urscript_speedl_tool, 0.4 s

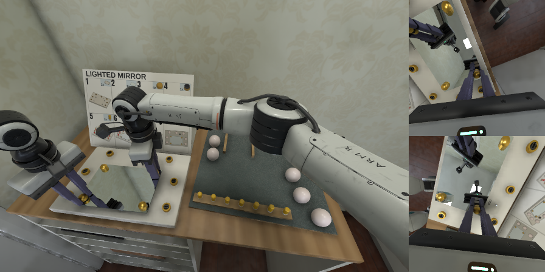R -160 468 318, 0 100 0, -9 0 100, 21. L -355 468 232, 0 100 0, -36 0 -93, 21. Base. Head -11 44. Camera 1345, 0 70 72, 100 0 0

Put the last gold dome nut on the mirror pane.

speedl(in_tool([0.000, 0.000, 0.000, 0.00, 0.00, -1.85]), a=5) # right
rq_move(255) # right
speedl(in_tool([0.000, 0.000, 0.000, 0.00, 0.00, -0.04]), a=5) # left
rq_move(254) # left
set_base([0.000, 0.000, 0.000])
set_head([0.00, 0.00])
